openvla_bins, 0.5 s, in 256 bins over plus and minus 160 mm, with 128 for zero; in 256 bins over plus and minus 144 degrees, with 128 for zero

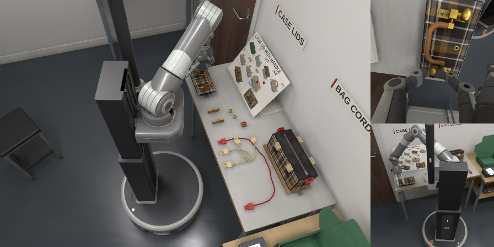R 112 -351 1732, 1 54 84, -93 32 -19, 21, tips 0 -23 176, 30 124 157, 0 21 178, -30 124 157. Base. Camera 2164, -1 -54 -84

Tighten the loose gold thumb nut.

128 129 130 128 110 100 35 128 128 128 128 128 128 128 128 128 128 128 128 128 128 128
